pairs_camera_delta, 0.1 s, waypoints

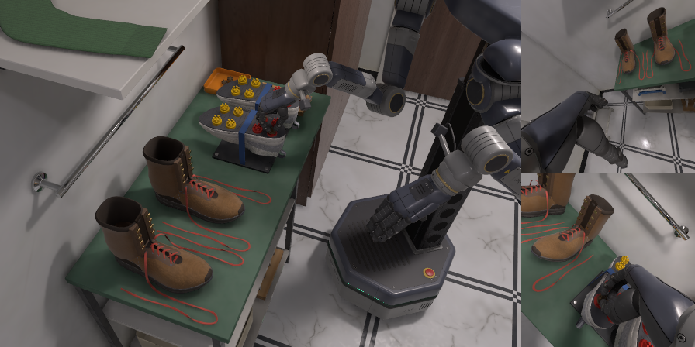R 35 -140 1398, -2 65 76, -100 -8 4, 7, tips 17 37 122, 24 57 124, 5 60 124, -10 41 59, -22 40 54. L 290 102 987, -1 65 76, 97 -17 16, 96, tips 15 12 123, 21 -106 124, 4 -106 125, -13 -107 122, -28 -104 102. Base. Camera 1144, 1 -65 -76

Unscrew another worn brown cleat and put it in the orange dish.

R: position x=+0 y=+3 z=+2 rotation rx=+0.1 ry=+0.5 rz=+0.0 grip=+19 thumb thumb_x=-2 thumb_y=-11 thumb_z=+2 index index_x=+0 index_y=+11 index_z=+2 middle middle_x=+1 middle_y=+8 middle_z=+1 ring ring_x=+0 ring_y=+0 ring_z=+5 little little_x=+1 little_y=-1 little_z=+6 | L: position x=-1 y=+0 z=+0 rotation rx=+0.1 ry=+0.1 rz=+0.0 | base forward=+0 left=+1 turn_left=-0.1
